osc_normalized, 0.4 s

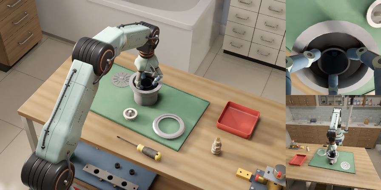R 552 -208 104, 0 0 -100, 0 100 0, 50, tips 0 -33 146, 30 17 146, -28 16 146. Base. Camera -659 -381 1277, 69 11 -71, 15 -99 0

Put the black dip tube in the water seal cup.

[0.000, 0.000, 0.061, 0.000, 0.000, 0.000, 0.20, 0.000, -0.093, 0.022, 0.108, 0.073, 0.034, -0.092, 0.057, 0.027, 0.000, 0.000, 0.000]
